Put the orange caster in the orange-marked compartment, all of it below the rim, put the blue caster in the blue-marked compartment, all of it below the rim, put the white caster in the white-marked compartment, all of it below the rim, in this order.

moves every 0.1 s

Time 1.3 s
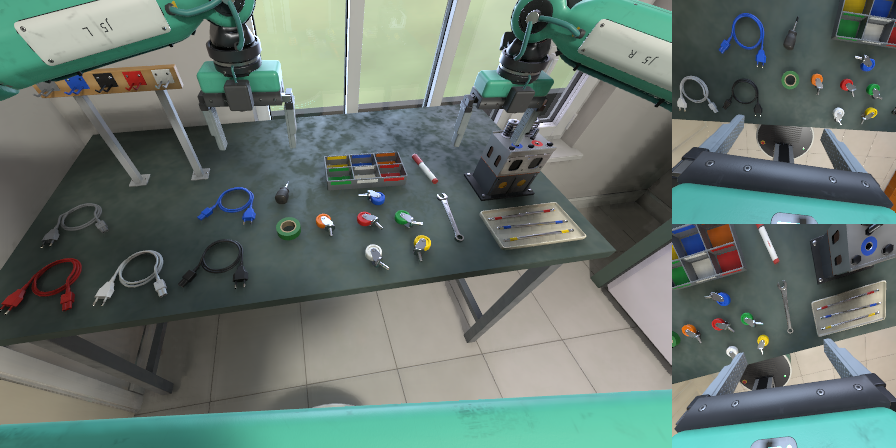C549 R577583376500600500600500505110e638542306 L468574359500600500600500505110e387532314

R499499499 L499499499
R499502499 L499502499
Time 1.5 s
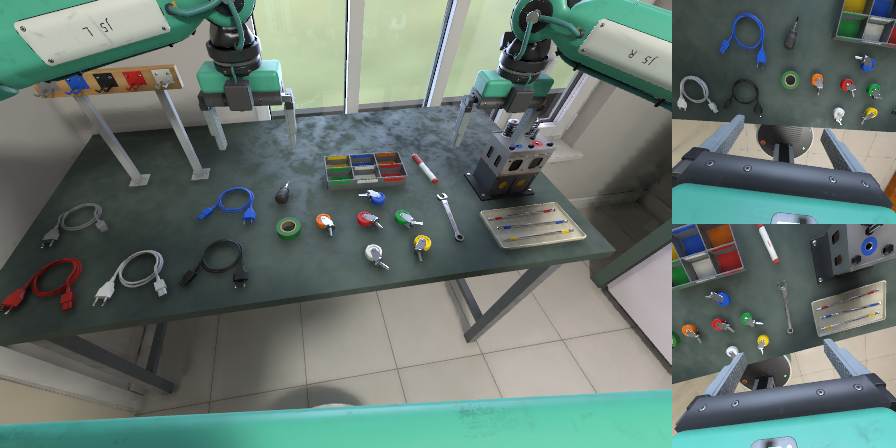C549 R577583376500600500600500505110e638542306 L468574359500600500600500505110e387532314

R499508499e498510502 L499509499e501510501
R500516499e498518502 L499517499e501519501
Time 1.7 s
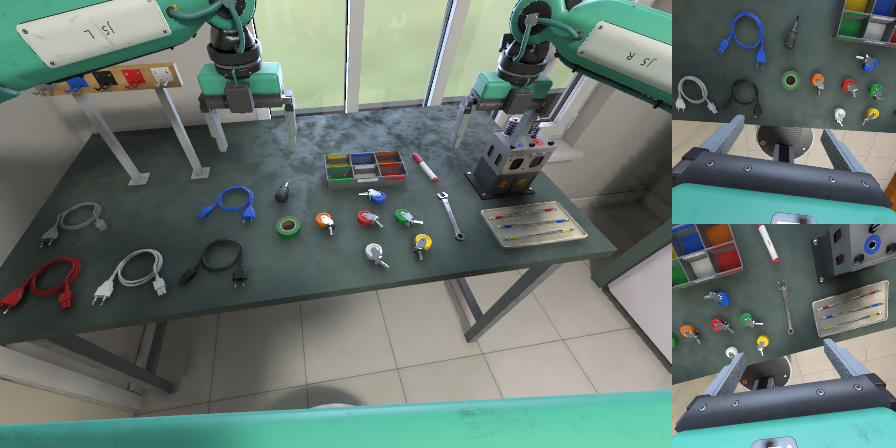C549 R577584376500600500600500505110e638541306 L468574359500600500600500505110e387531314

R500523499e499524502 L500523499e501525501
R499525499e499524502 L500524499e501524501
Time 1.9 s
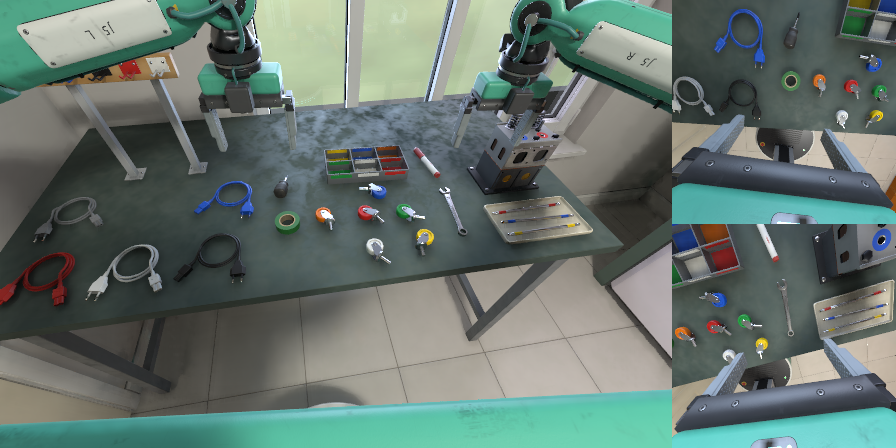C549 R577585376500600500600500505110e638541306 L468575359500600500600500505110e387531314

R499524498e499524502 L500524498e501525501
R500521498e498522502 L499521498e501524501
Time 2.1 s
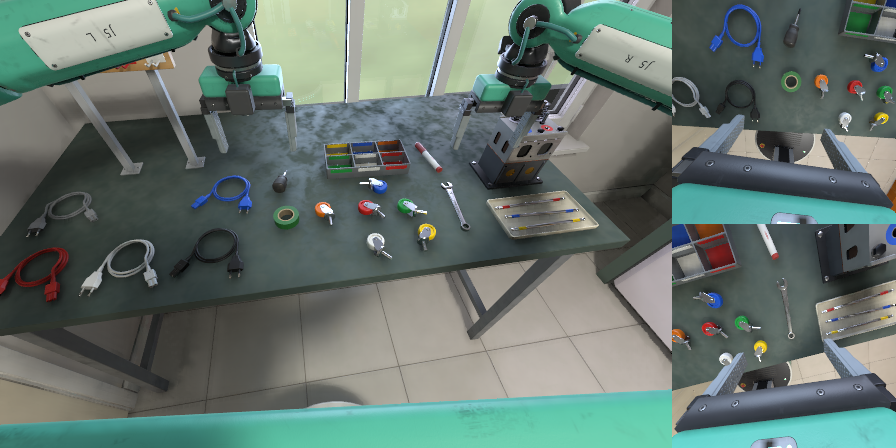C549 R577585375500600500600500505110e638541306 L468575359500600500600500505110e387532314

R500518499e498522502 L499519499e501522501
R499514499e498520502 L499515499e502519500
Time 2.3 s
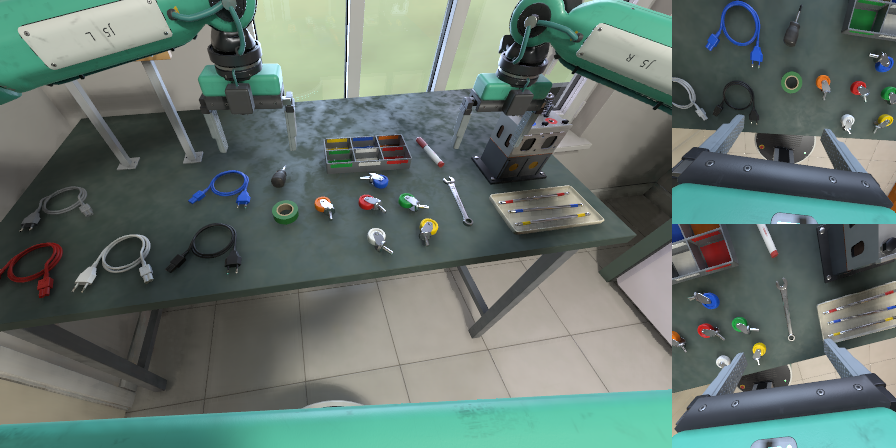C549 R577584376500600500600500505110e638541306 L468575359500600500600500505110e387532314

R499506499 Le502511501
hold
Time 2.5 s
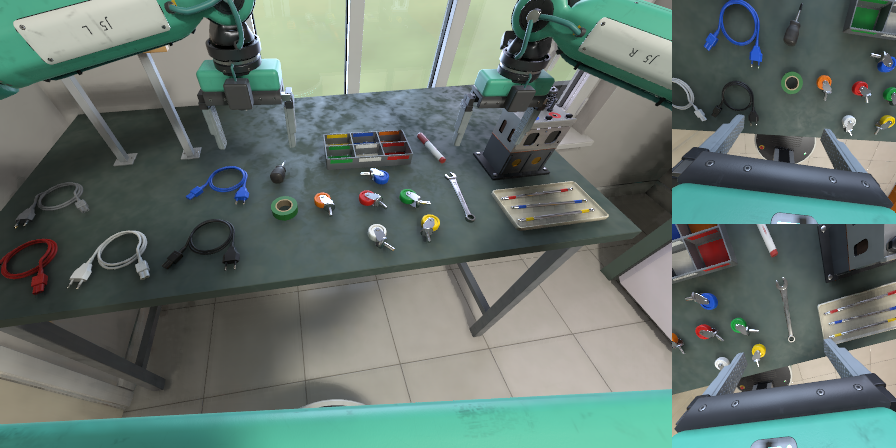C549 R577583375500600500600500505110e638542306 L468573358500600500600500505110e387532314

hold
hold
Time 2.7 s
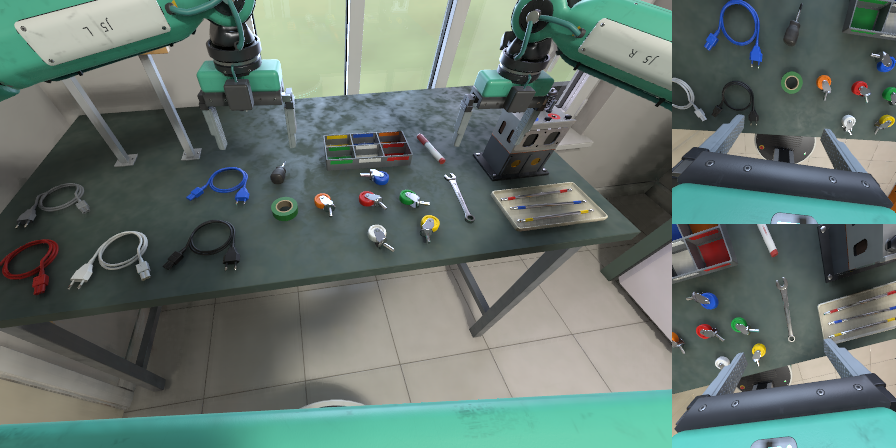C549 R577583376500600500600500505110e638541306 L468574359500600500600500505110e388532314

hold
R491503506500500500460 L488500499
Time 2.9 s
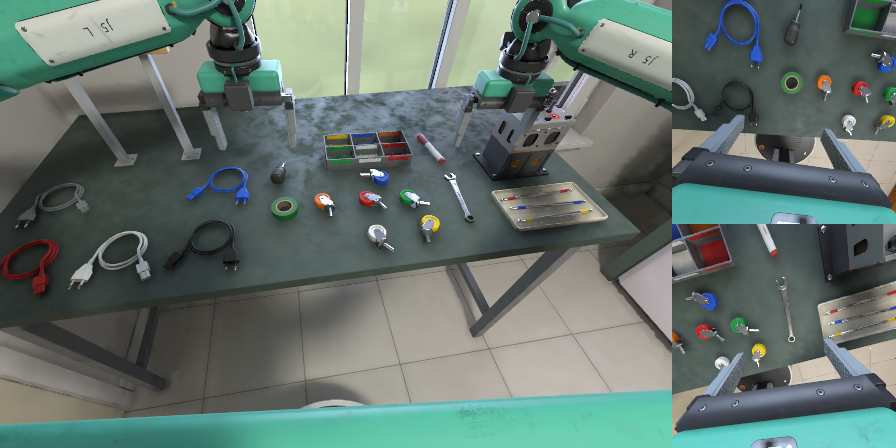C549 R577584376500600500600500505110e638542306 L468574359500600500600500505110e387532314

R481506513500499500460 L475499498
R470508520500499499460 L462499497
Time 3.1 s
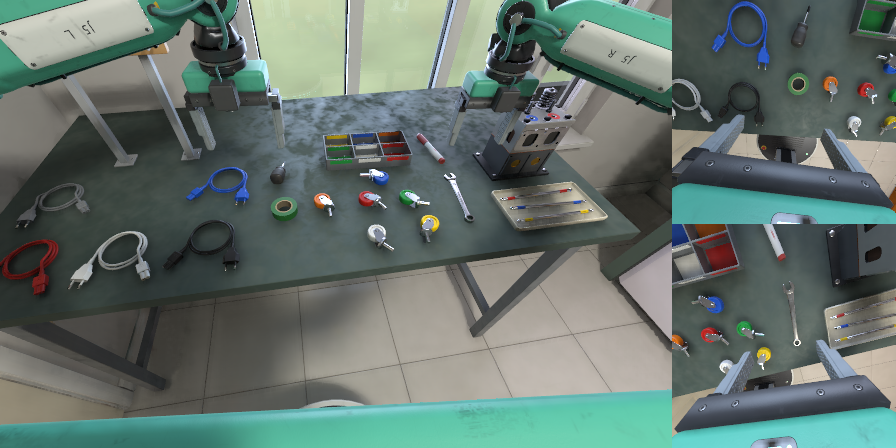C549 R572585380500600500600500506079e635542310 L461574358500600500600500505110e383533312

R465510525500499499460 L455500497
R462512528500499500460 L454500497
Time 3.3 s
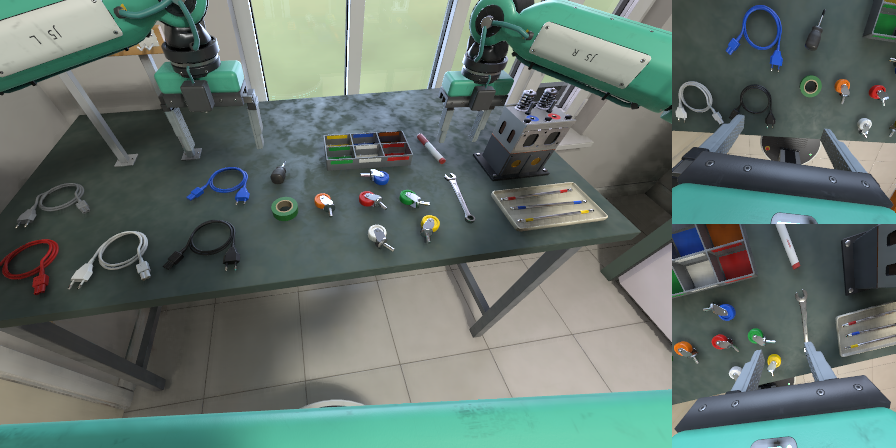C549 R565588385500600499600500507047e629542316 L451574358500600500600500505110e377535307

R462513529501499500470 L458500497e475503478
R461513529501499500500 L466499497e481502482
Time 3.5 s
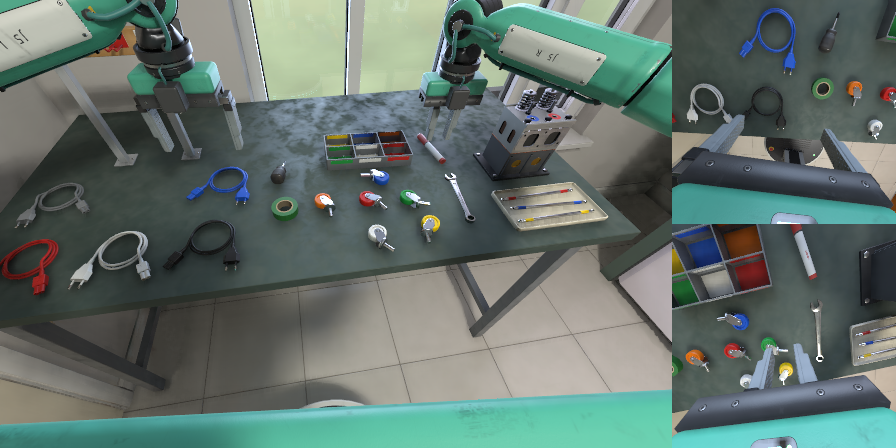C549 R556591392500600499600500508028e621543322 L443574357500600500600500505110e372536302

R461512529501499500500 L475498498
R462513529501499500500 L487499499
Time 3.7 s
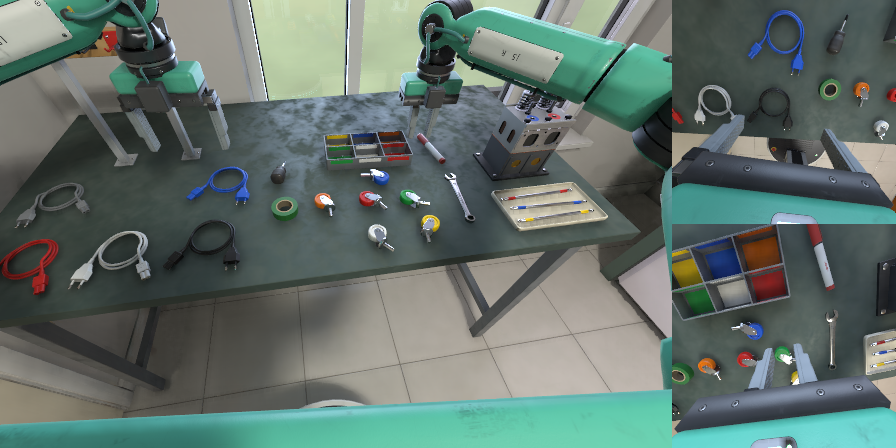C549 R548594398500600499600500508028e611544327 L438574357500600500600500505110e369536299

R463514529501499500500
R463516528501498500500
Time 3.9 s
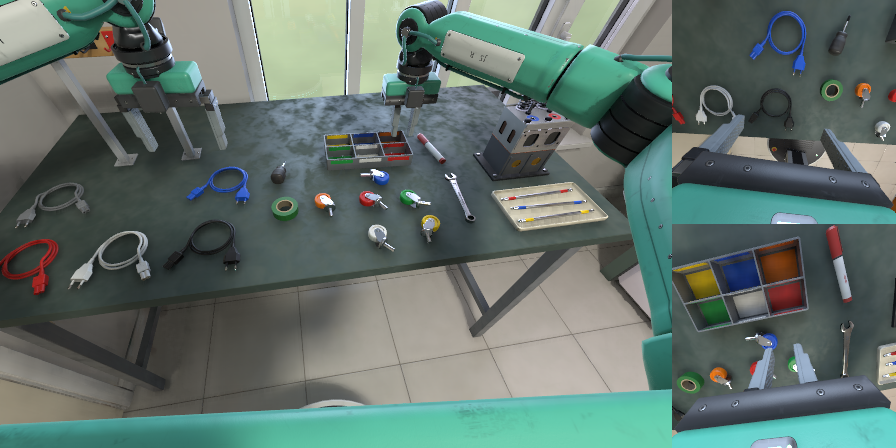C549 R540597405500600499600500509028e601546332 L438574357500600500600500505110e368536298

R464518527
R468520524
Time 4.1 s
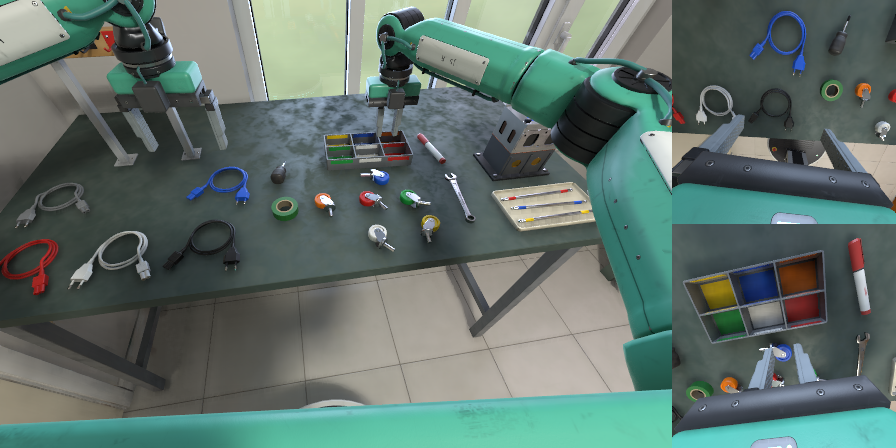C549 R532601410500600499599500510028e591548336 L438574357500600500600500505110e368536298

R473523520501499501500
R483522513
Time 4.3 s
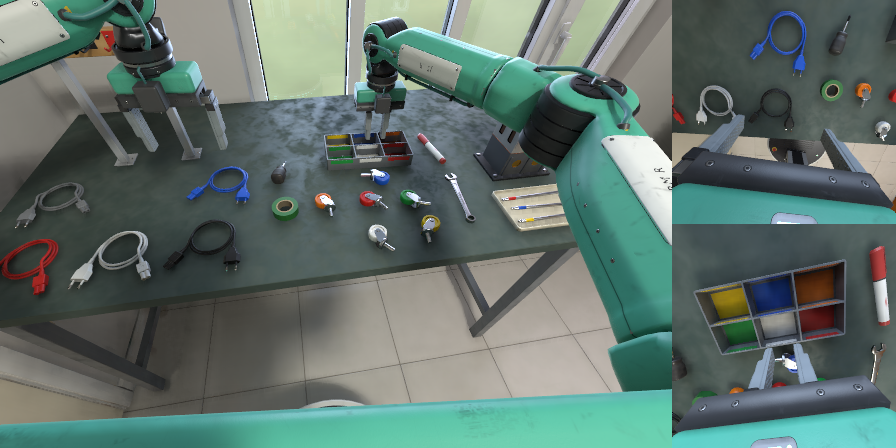C549 R527607414500600499599500511028e582551338 L438574357500600500600500505110e368536298

R492519507
R499510502501500500500
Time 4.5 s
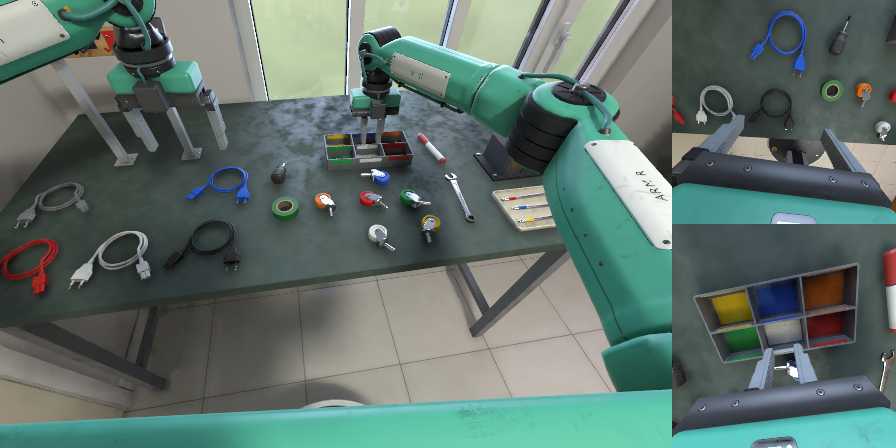C549 R525610416500600499599500511028e578553338 L438574357500600500600500505110e368536298

hold
hold
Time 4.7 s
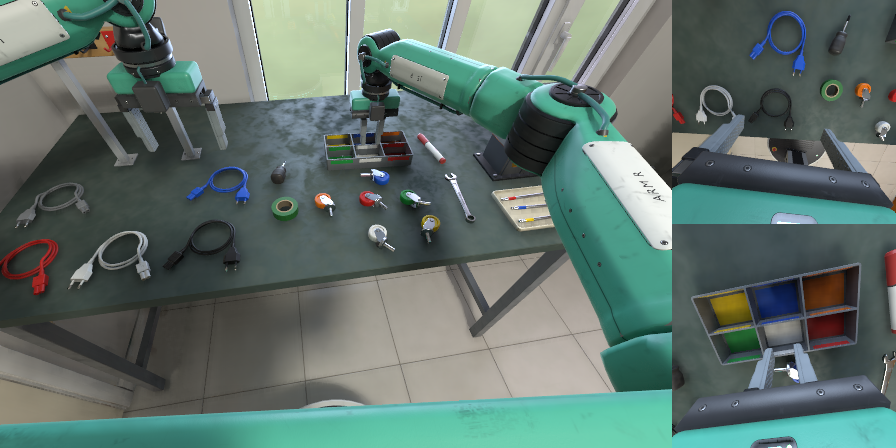C549 R525611416500600500599500511028e578554338 L438574357500600500600500505110e368536298

hold
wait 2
L501499498
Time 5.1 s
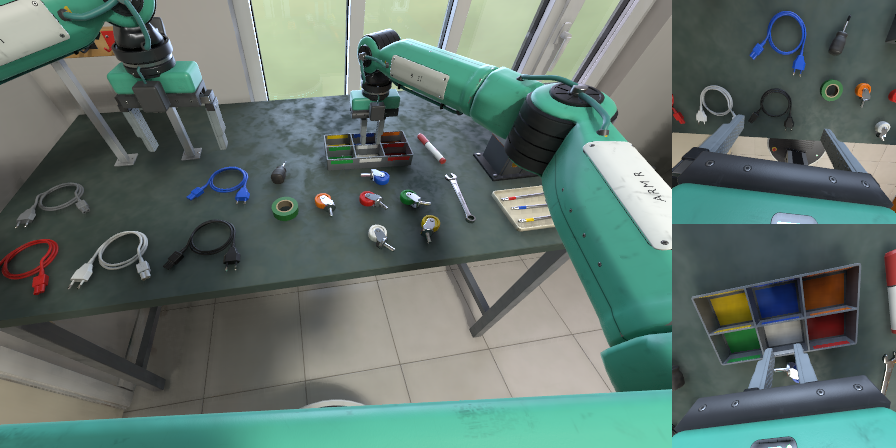C549 R525611416500600500599500511028e578554338 L438574357500600500600500505110e368536298

R501498498 L502498498
L501498498
